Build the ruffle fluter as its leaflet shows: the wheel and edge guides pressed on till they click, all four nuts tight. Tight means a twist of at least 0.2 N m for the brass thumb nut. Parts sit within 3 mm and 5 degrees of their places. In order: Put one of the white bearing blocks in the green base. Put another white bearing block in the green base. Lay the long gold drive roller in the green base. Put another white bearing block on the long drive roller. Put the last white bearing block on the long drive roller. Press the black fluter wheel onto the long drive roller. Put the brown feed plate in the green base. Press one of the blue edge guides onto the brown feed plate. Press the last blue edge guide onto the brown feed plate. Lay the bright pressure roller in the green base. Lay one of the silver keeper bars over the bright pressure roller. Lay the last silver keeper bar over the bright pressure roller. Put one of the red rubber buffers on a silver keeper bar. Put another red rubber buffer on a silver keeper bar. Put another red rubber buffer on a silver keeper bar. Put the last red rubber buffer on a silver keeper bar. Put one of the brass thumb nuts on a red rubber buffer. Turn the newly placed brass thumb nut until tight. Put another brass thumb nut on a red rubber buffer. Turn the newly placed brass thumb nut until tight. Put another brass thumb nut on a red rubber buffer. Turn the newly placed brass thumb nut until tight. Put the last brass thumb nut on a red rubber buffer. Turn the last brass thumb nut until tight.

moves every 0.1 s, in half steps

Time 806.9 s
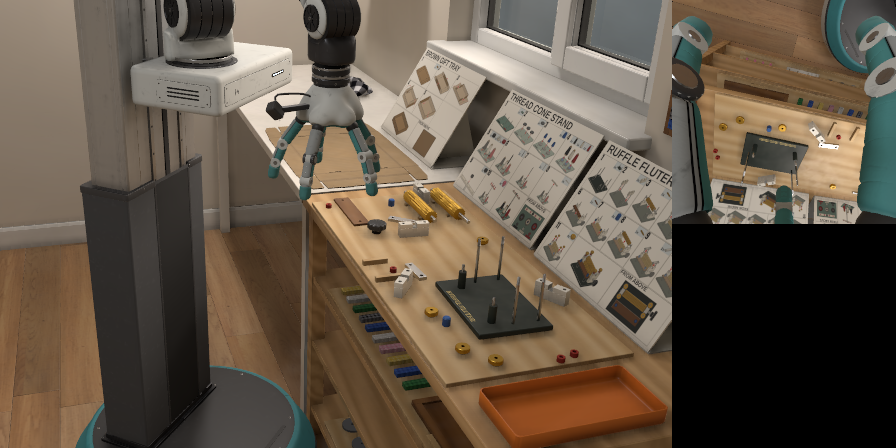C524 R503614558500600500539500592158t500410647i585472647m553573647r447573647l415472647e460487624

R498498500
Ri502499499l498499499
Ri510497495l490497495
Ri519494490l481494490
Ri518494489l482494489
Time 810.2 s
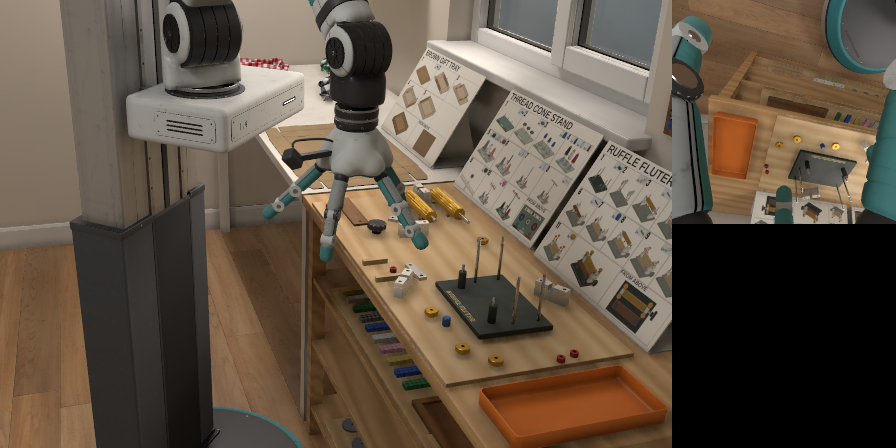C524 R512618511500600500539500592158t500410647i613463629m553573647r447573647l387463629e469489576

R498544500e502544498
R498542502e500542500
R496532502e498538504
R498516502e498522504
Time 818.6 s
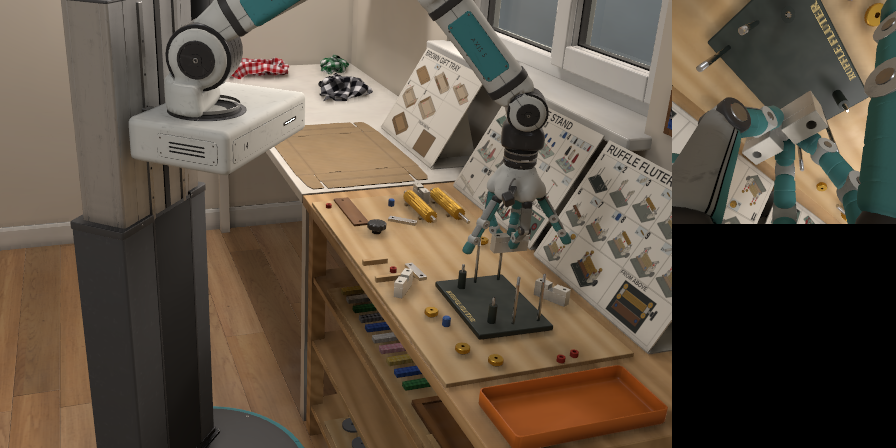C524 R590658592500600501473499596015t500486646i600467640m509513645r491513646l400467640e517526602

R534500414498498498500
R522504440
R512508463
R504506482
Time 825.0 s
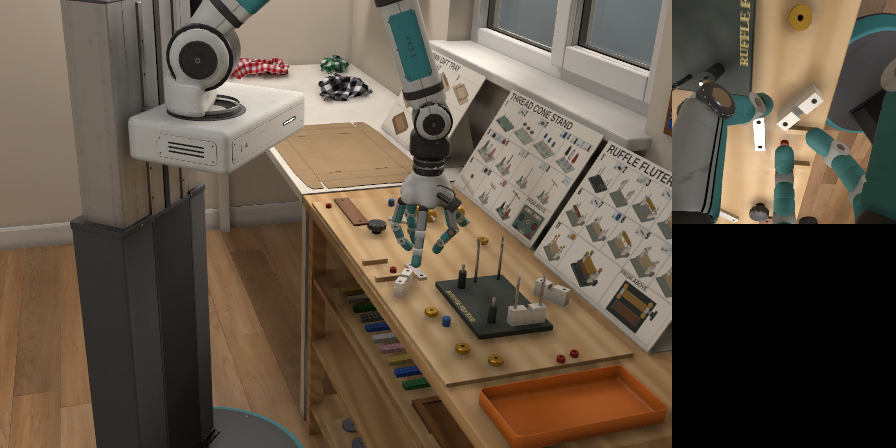C524 R548669609500600499412501547040t500472647i613463630m516523646r484523647l387463629e507513610

R452568527502478500500
R475552512
R488532503
R496514500500500500500
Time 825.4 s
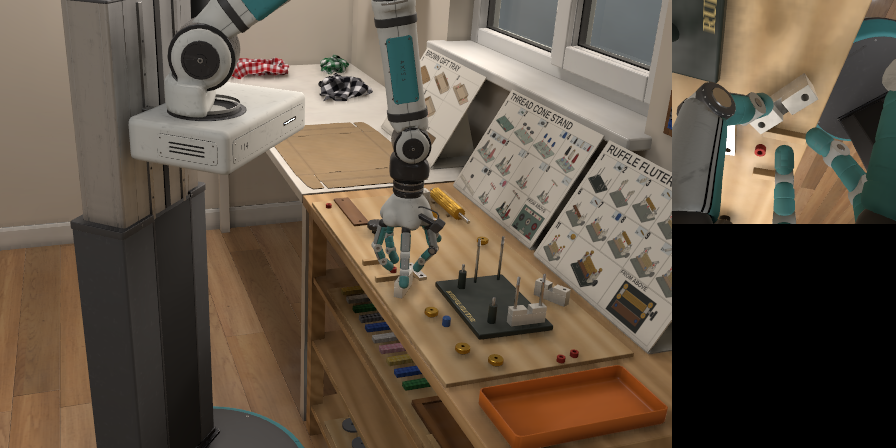C524 R541681613500600500407500538040t500472647i613463629m516523646r484523647l387463629e513521612

hold
hold
hold
R500506498t500504500m498497500r502497500
R500514498t500505500m497496500r503496500
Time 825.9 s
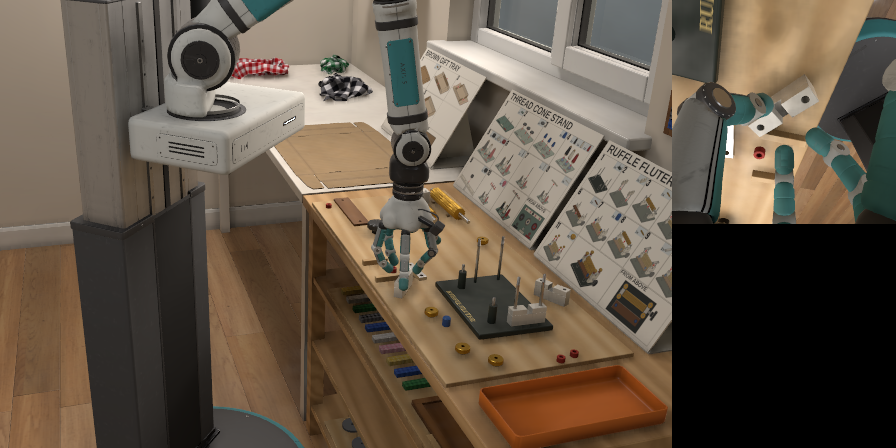C524 R541682613500600500407500538039t500473647i613463629m516522647r484522647l387463629e514522612

R500526498t500505500m497496500r503496500
R502534498t500505500m497496500r503495500
R500530498t500505500m497496500r503495500
R498518498t500505500m497496500r503495500
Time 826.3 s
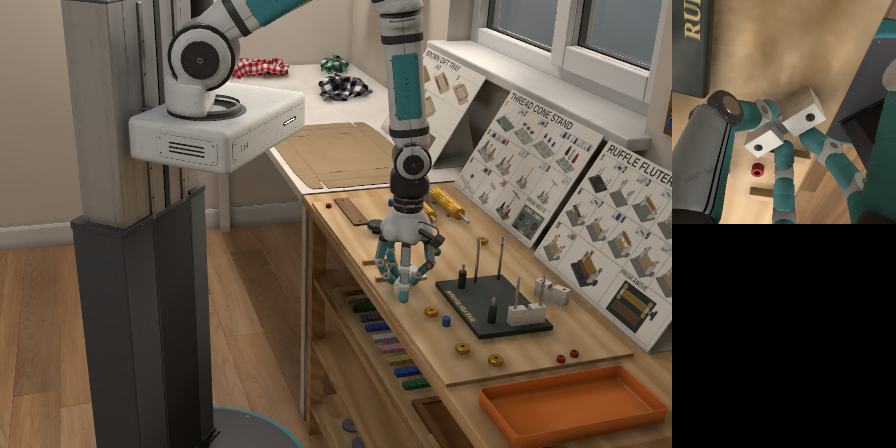C524 R542689613500600500407500538026t500480647i613463629m512518647r488517647l387463629e518527612

R498508498t500505500m497496500r503495500
Rt500505500m497495500r503495500
Rt500501500m497495500r501499500
R498498500t500505497i499500500m498496498r503495497l501500501
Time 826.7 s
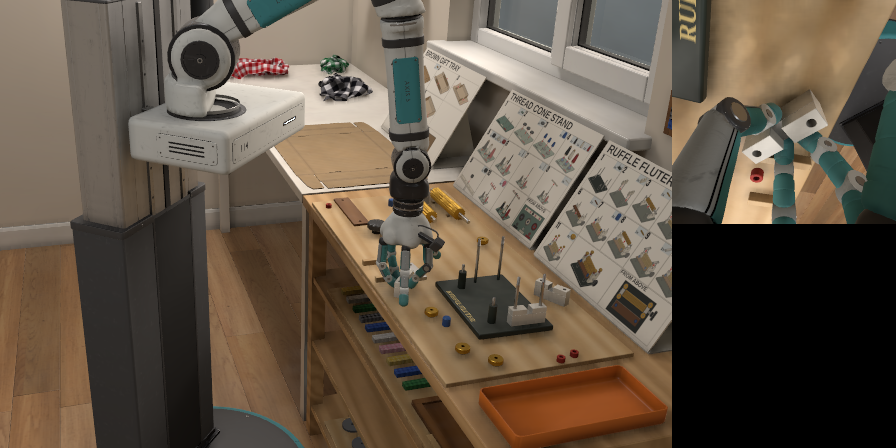C524 R542690613500600500407500538018t500483648i613463629m510514648r490514648l387463629e519528612

Rt500514491i497501503m493490493r508489492l503501503
Rt500522486i495502505m489485488r512483488l506502505
Rt500524485i494502505m489484487r512482487l508503507
Rt500523485i493502506
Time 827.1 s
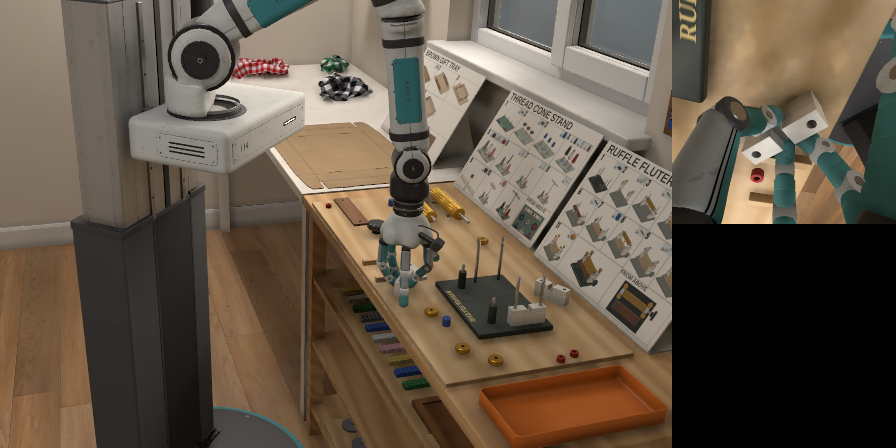C524 R542690613500600500407500538014t500485646i608465634m508513646r492513646l393465634e519528612

R498496498i494502505l506502505
R498486498i494502504m491483488l506502505
R498472500i497501502r510482488
R502450500502502500500i497501502
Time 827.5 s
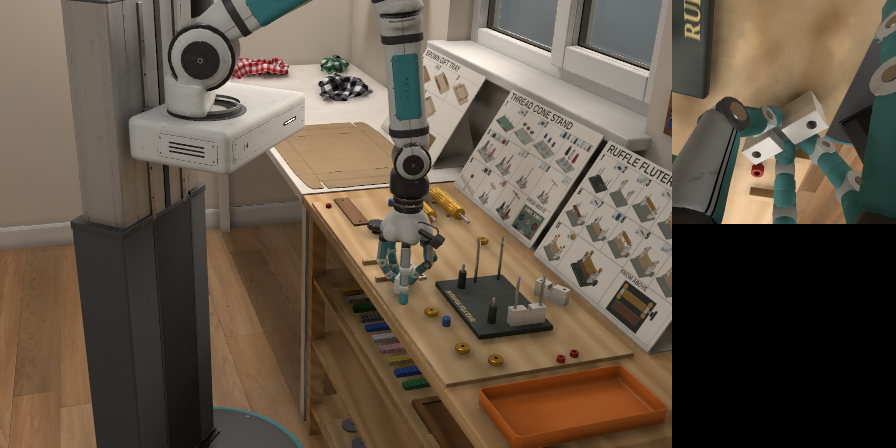C524 R542688613500600500407500538014t500485646i600467640m508513646r492513646l399467640e517526612

R510430501502506500500i496501503
R530420503500518500500
R553418507500532500500i498501501m494483490r506482488
R579420510500548500500i502500499
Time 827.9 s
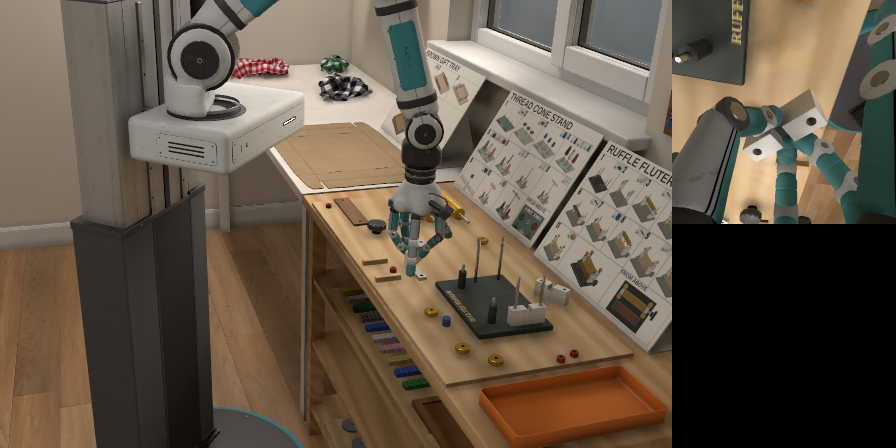C524 R549671614500600500413500550013t500485646i597468642m506513645r494513646l401468641e508515612

R598422513500560502500m495483490r505481488
R608434514500566502500
R608450514500566500500
R596476513500560500500m496483490r504481489
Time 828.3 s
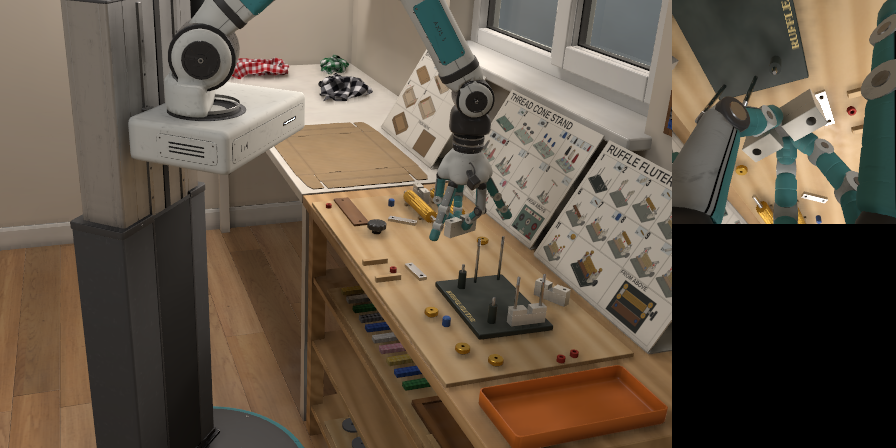C524 R572658617500600500446500584013t500485646i599468641m506513645r494512646l401468641e508515614

R580498512500550500500
R555512509500534500500
R530514503500520498500m497482490r503480489
R512508501500510498500
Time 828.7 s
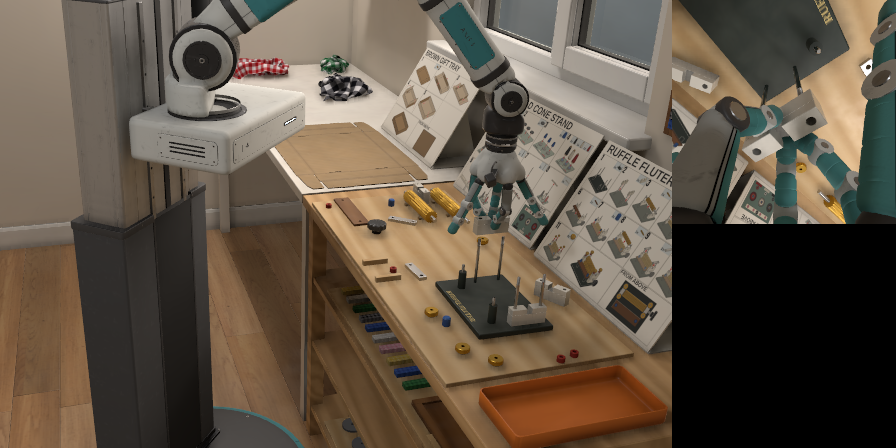C524 R585659619499600500472500596013t500485646i599468641m506512645r494512646l401468641e515522615

hold
hold
Rm498482491r502480489
R498500498
R498502498500500498500
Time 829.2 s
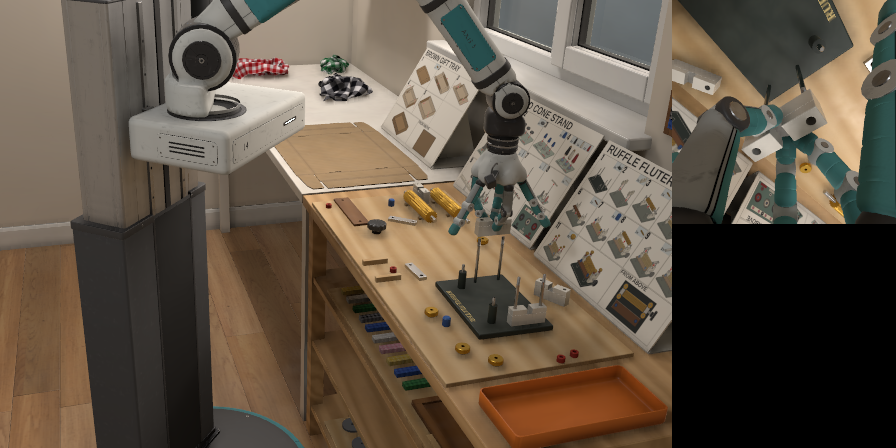C524 R585660619499600500473500596013t500484646i599468641m506512645r493512646l401468641e515523615

R498502500498498498500m499482491r501480489
R496502500496498498500
R496504500494498499500
R496506500t500524484m501482492r500480490
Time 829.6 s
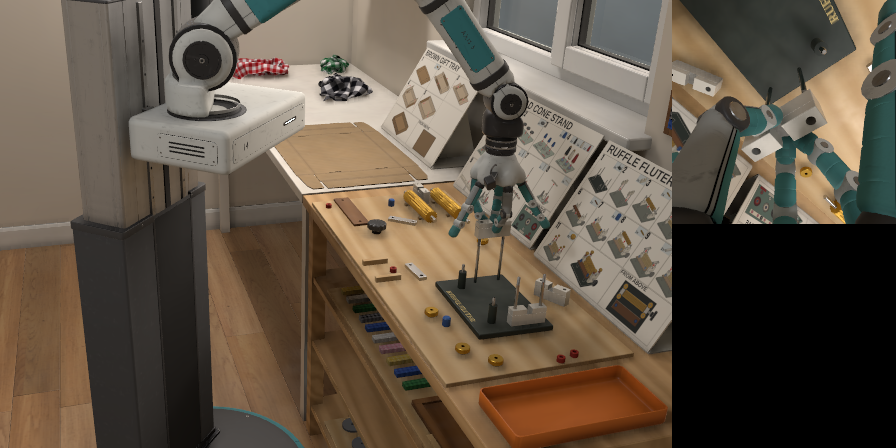C524 R585661619500600497472503596013t500484646i599468641m506512645r493512646l401468641e515523616

R498508500
R498510498
R498508498
R498508498
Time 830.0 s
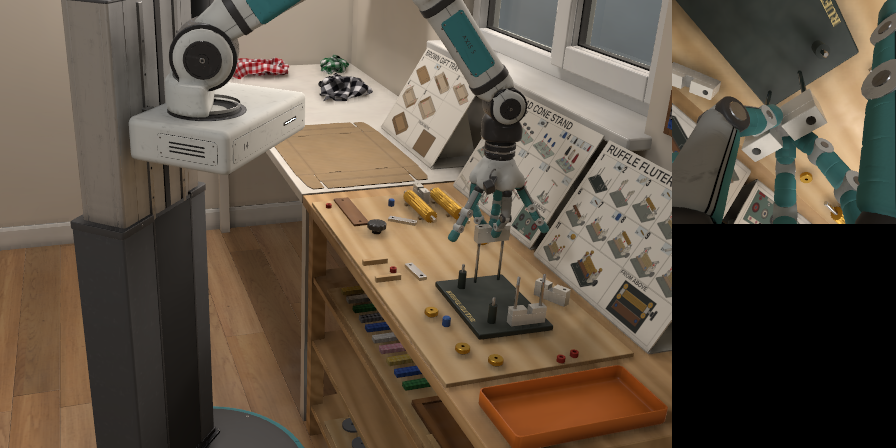C524 R585663619500600497472503596013t500484646i599468641m507512645r493512646l401468641e517525616

R498508500m502482492r498479490
R498508500
R498508498
R496510498
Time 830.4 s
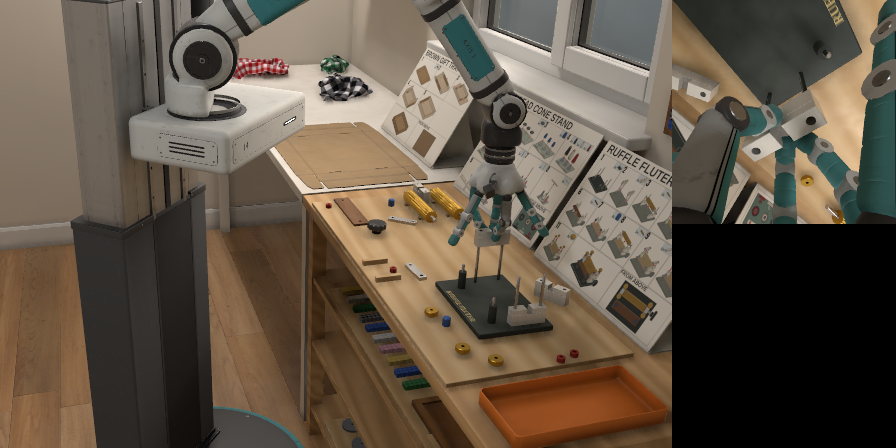C524 R586666619501600497472503596013t500484646i599468641m507512645r493512646l401468641e518526616

R496508498m503482492r498480490
R496508498
R498498498
Rt500525483m504482493r496480491
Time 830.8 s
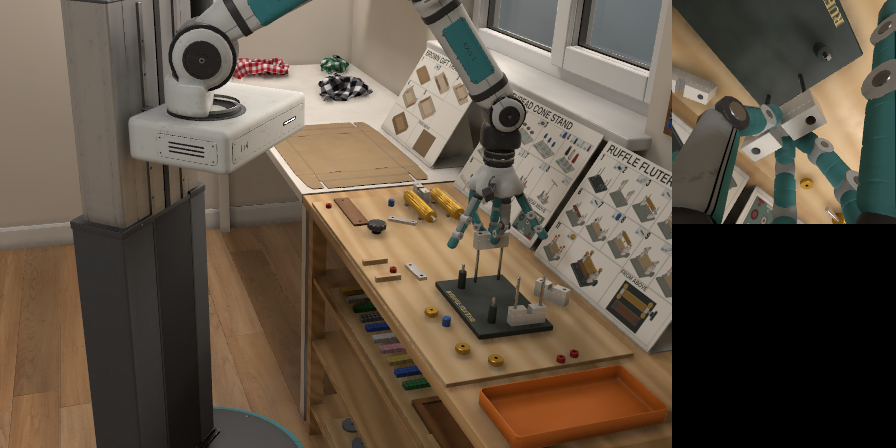C524 R585667619500600497472503596013t500484646i599468641m507512645r493512645l401468641e518527616

R498492500
hold
Rm505482493
hold
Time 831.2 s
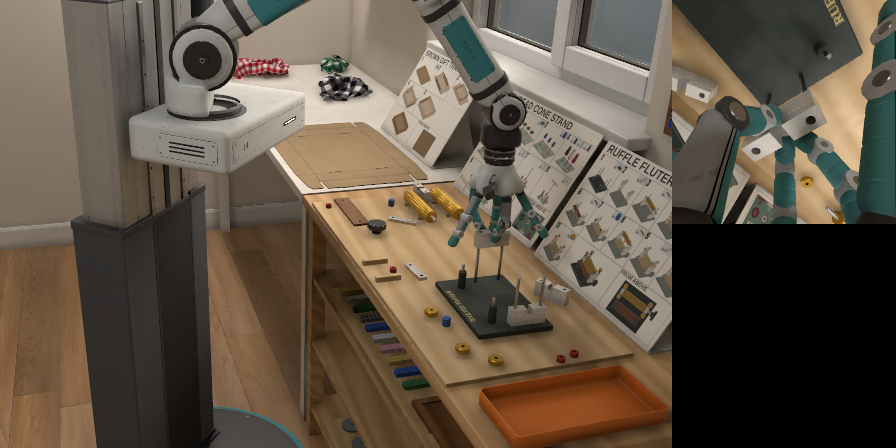C524 R585666619501600497472503596013t500484646i599468641m507512645r493512646l401468641e518527616

R498494498
R496488498m506482493r495480491
R496488498
R498492500
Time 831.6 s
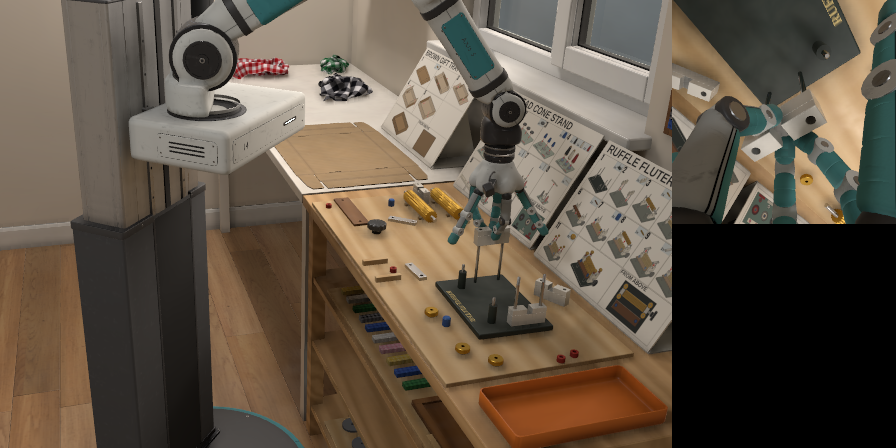C524 R585664619501600497472504596013t500484647i599468641m507512645r493511646l401468641e517525616

hold
hold
Rm507482493r494480492
hold
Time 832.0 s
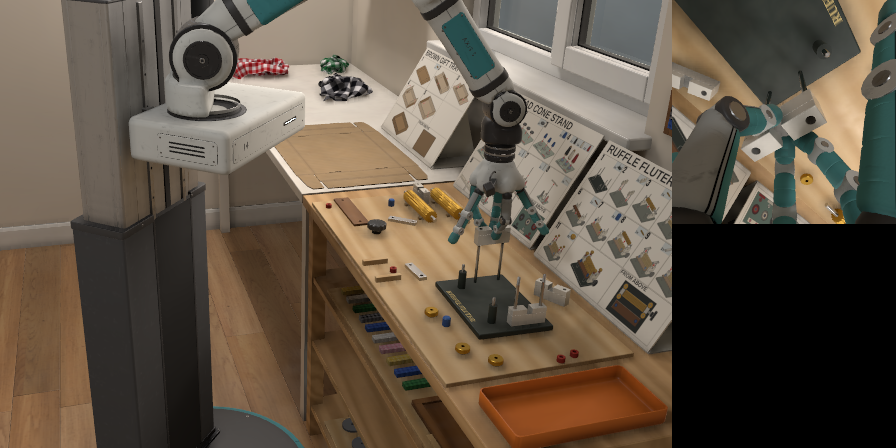C524 R585664619501600497472503596013t500484647i599468641m507512645r492512646l401468641e517525616

R496498498498500502500
R496500498496500504500
R498504500
R498508500
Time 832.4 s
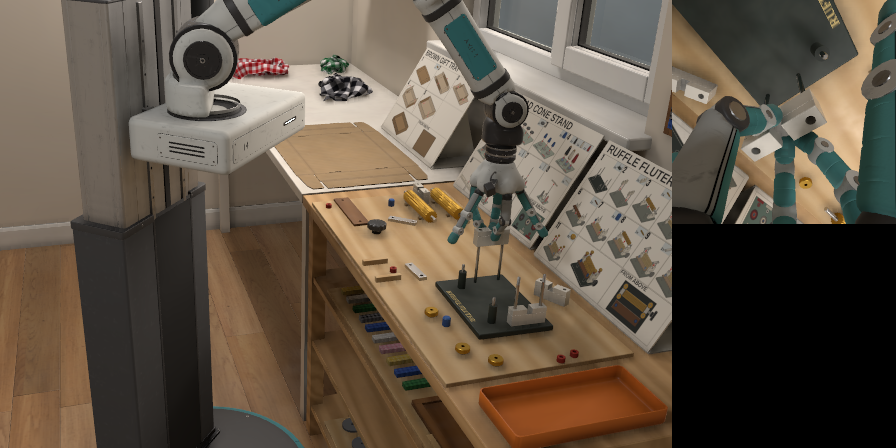C524 R585665619498600495472504596013t500484647i599468641m507512645r492511646l401468641e518527617

R498508498
R498506498
R498504498
hold
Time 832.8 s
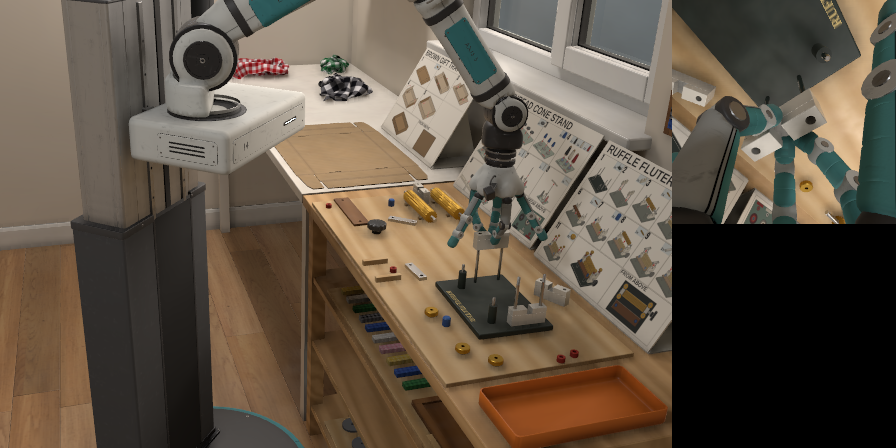C524 R585667619498600495472504596013t500484647i599468641m507512645r492511646l401468641e519528617

hold
hold
R498512498
R498528498t500526482m508482493
R498544500
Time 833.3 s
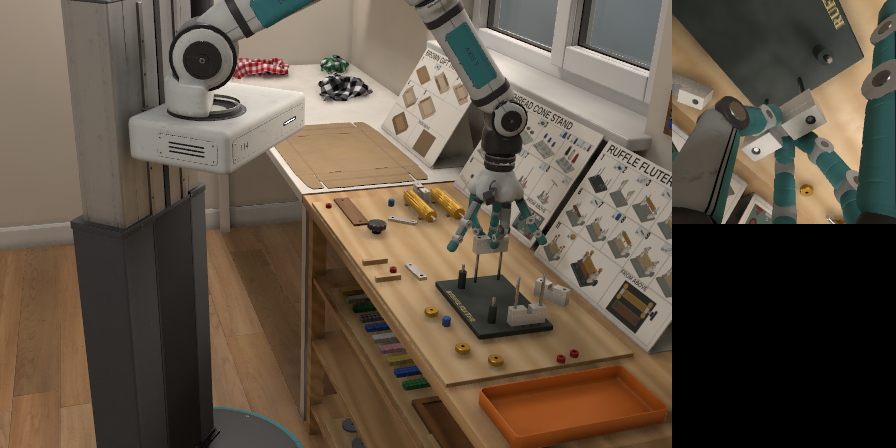C524 R585670619498600495472504596013t500484646i599468641m507512645r493512646l401468641e520530617

R498550500
R496550498
R496544498
R496534498
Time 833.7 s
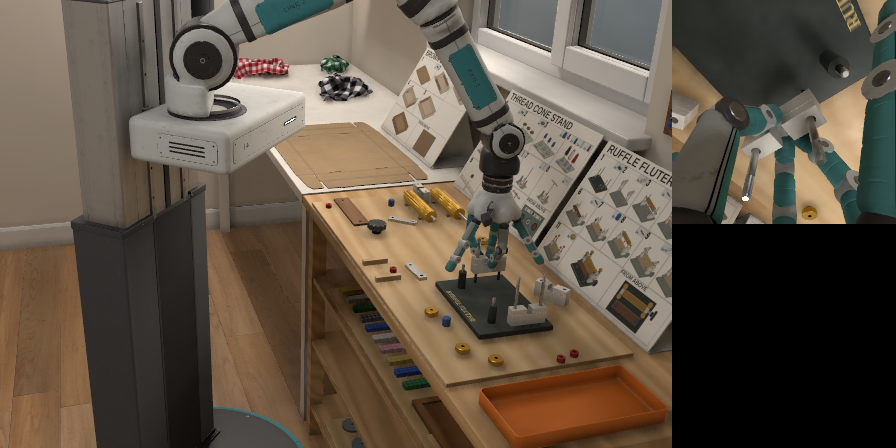C524 R585681619498600495472504596013t500484646i599468641m507512645r493512646l401468641e524537617

R498524500
R498514500
R498508498
R498506498
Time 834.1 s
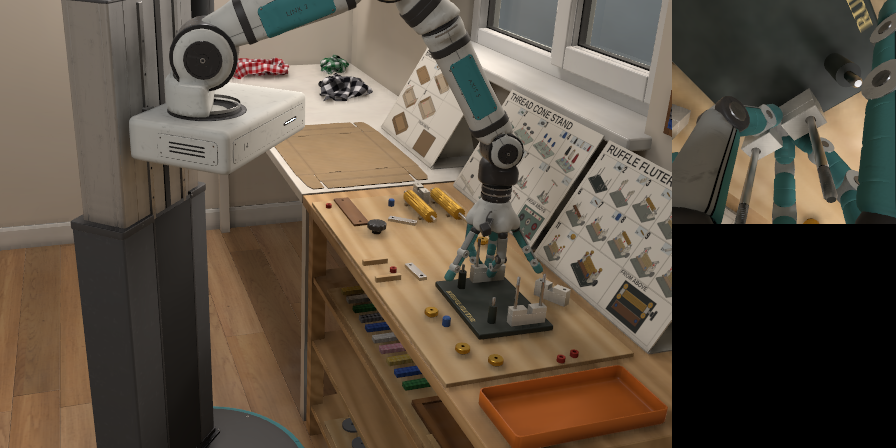C524 R585686619498600495472504596013t500484646i599468641m507512645r493512646l401468641e526541617

R498504498
R498502500
hold
hold
R498498500
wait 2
R498498498
hold
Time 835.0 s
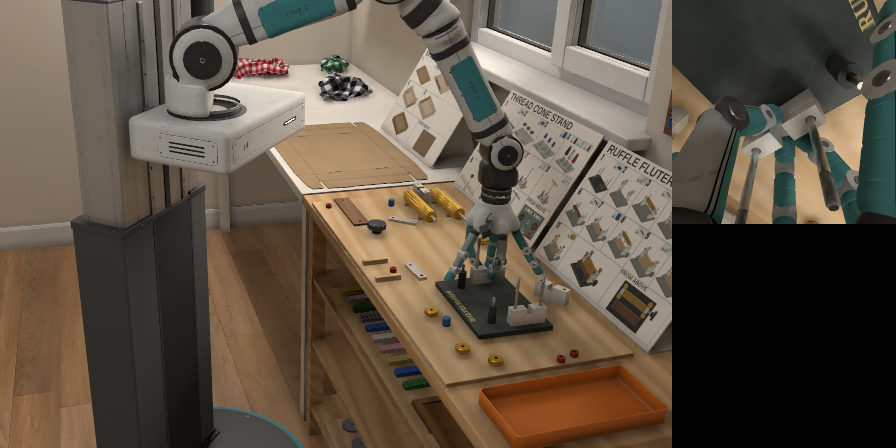C524 R585686619499600495472504596013t500484647i599468641m508512645r493511646l401468641e526541617

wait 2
R498498500
Rm506484494r495482492
Rt500513493m501494498r500492497
R496500498t500499500m500499500r500499500l499500500
Rm501500500r499500500
Rm501500500r499500500
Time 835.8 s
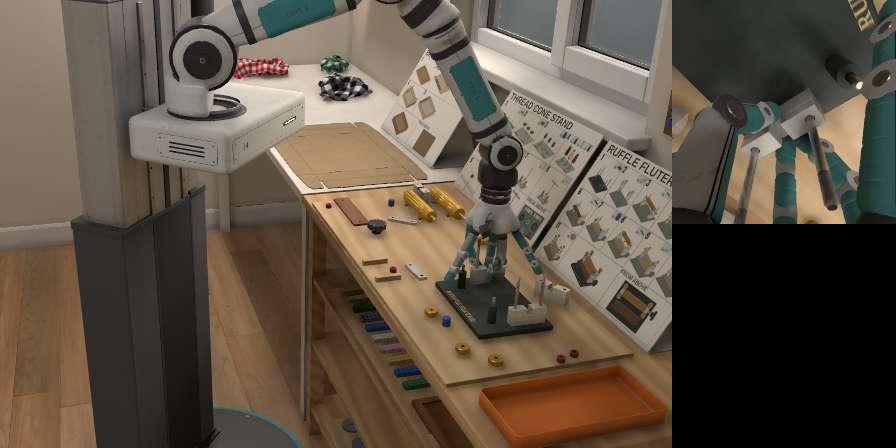C524 R585686619499600495472504596016t500481647i599468641m507513646r493513646l401468641e526541617

R498492498t500500499m502501500r499501500
R498476498t500499500r498501500l501500501
R498452498t500496499i502499499m504504499r495505499l499500500
R498428498t500492499i506498495m508508500r492508499l493497495
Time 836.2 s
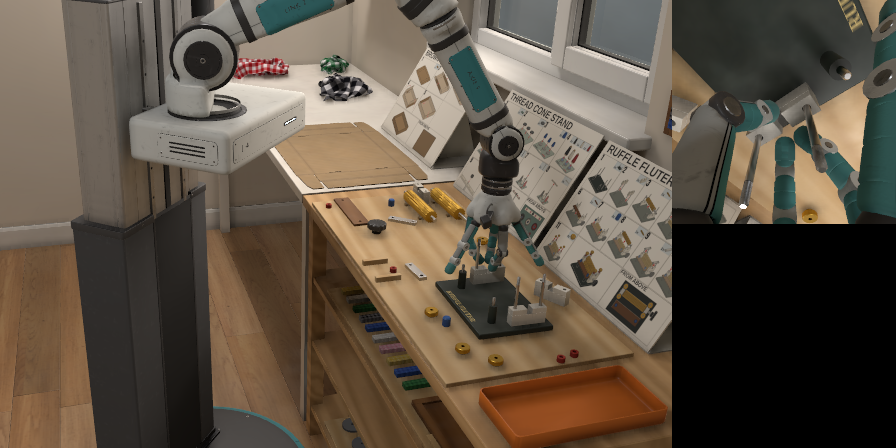C524 R585679619499600495472505596023t500479646i600468640m510515645r490516646l400468640e524537617

R498412500t500490500i509497493m508510501r492510501l491497492
R496410502t500489500i511496491m508510501r492510501l493497494
R496426517500492500500t500492500i508497493m506508501r494508501l495498496
R496446537500482500500t500495500l496499497
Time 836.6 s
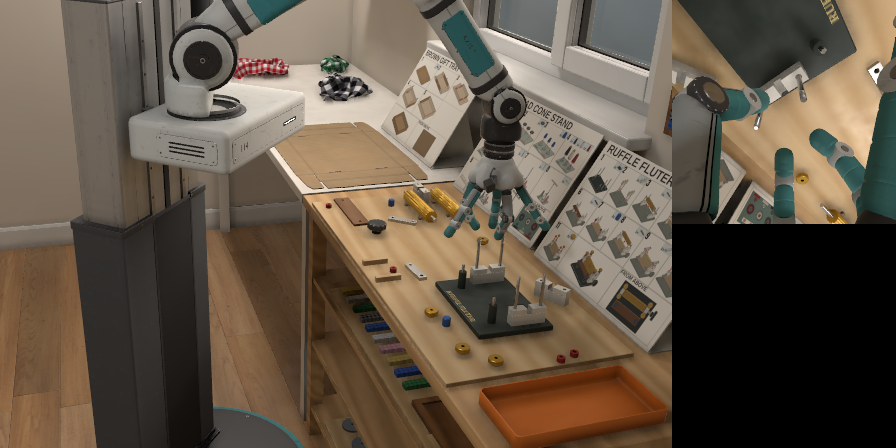C524 R585662622500600495468505595050t500466646i610464632m519527646r481527646l395466636e517525618

R494470565500470502500i502499497l496499497
R491486595502458500500i503499497l496499496
R489496614502450500500l496499496
R488498622502446500500i503499498
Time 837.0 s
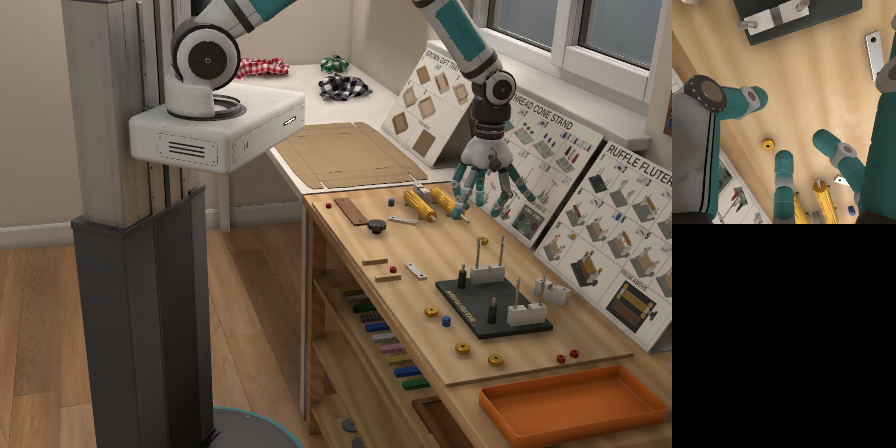C524 R583660643501600495439504579053t500465647i610464632m520528647r480528647l393465635e514524627

R488500626502444502500i504499496l494498495
R488498628504444502500i502500498
R488498628504444500500
R486498626504442500500
